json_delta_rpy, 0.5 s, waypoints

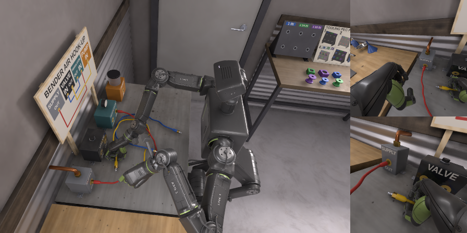R 533 163 879, 2 45 -89, 97 21 13, 5, tips 18 32 106, 18 62 107, 6 44 74, -10 40 66, -22 39 59. L 418 305 1052, 31 -31 -90, -71 -70 0, 12, tips 17 -27 107, 17 -66 108, 6 -44 74, -10 -40 66, -22 -39 60. Base. Camera 276 686 1911, -2 -64 -76, -99 -7 9

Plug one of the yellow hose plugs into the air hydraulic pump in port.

{"right": {"position": {"x": -0.1, "y": 1.9, "z": -1.1}, "grip": 0.00, "thumb": {"thumb_x": -0.8, "thumb_y": 2.2, "thumb_z": 0.9}, "index": {"index_x": 0.5, "index_y": -6.7, "index_z": 0.2}, "middle": {"middle_x": -0.1, "middle_y": 0.0, "middle_z": 0.1}, "ring": {"ring_x": 0.0, "ring_y": 0.1, "ring_z": 0.2}, "little": {"little_x": 0.2, "little_y": 0.0, "little_z": 0.1}}, "left": {"position": {"x": 0.4, "y": 0.3, "z": -0.3}, "rotation": {"roll": 0.0, "pitch": 0.1, "yaw": 0.0}, "thumb": {"thumb_x": 0.0, "thumb_y": 0.1, "thumb_z": 0.0}, "index": {"index_x": -0.2, "index_y": 0.4, "index_z": -0.3}, "middle": {"middle_x": 0.0, "middle_y": -0.1, "middle_z": 0.2}, "ring": {"ring_x": -0.1, "ring_y": 0.0, "ring_z": -0.4}, "little": {"little_x": 0.6, "little_y": -0.1, "little_z": -0.6}}, "base": {"forward": -0.1, "left": 0.0, "turn_left": 0.0}}
